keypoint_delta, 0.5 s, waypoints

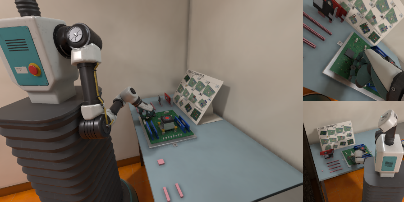R -52 481 800, 0 100 0, 97 0 25, 7, tips 17 31 107, 18 61 108, 6 44 65, -10 42 58, -22 41 52. Base. Camera 510, -2 41 91, 100 6 0

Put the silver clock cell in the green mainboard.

R500502500506500501494500498t500504498i501496498m500500500r500499501l500500500 B500500500
